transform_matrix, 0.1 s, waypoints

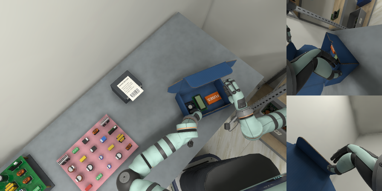R 461 -63 248, 92 5 -40, 40 1 92, 17, tips 13 26 104, 17 55 106, 3 55 106. L 421 79 80, 41 9 -91, -22 98 0, 19, tips 13 -23 105, 18 -54 106, 4 -55 106. Base. Camera 246 368 1096, 32 -11 -94, -33 -94 0
right matrix: -0.055 0.398 0.916 0.461 0.998 0.012 0.055 -0.063 0.011 0.917 -0.398 0.248; gripper: 0.017; thumb: 0.013 0.026 0.104; index: 0.017 0.055 0.106; middle: 0.003 0.055 0.106
left matrix: -0.885 -0.217 0.412 0.421 -0.198 0.976 0.090 0.079 -0.421 -0.002 -0.907 0.080; gripper: 0.019; thumb: 0.013 -0.023 0.105; index: 0.018 -0.054 0.106; middle: 0.004 -0.055 0.106
base: 0.000 0.000 0.000

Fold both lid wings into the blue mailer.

right matrix: -0.069 0.453 0.889 0.446 0.992 -0.066 0.110 -0.080 0.108 0.889 -0.445 0.259; gripper: 0.046; thumb: 0.013 0.009 0.104; index: 0.018 0.071 0.105; middle: 0.004 0.070 0.105
left matrix: -0.883 -0.233 0.407 0.410 -0.213 0.972 0.096 0.079 -0.418 -0.002 -0.908 0.108; gripper: 0.046; thumb: 0.013 -0.009 0.105; index: 0.018 -0.070 0.106; middle: 0.004 -0.070 0.106
base: 0.000 0.001 0.000
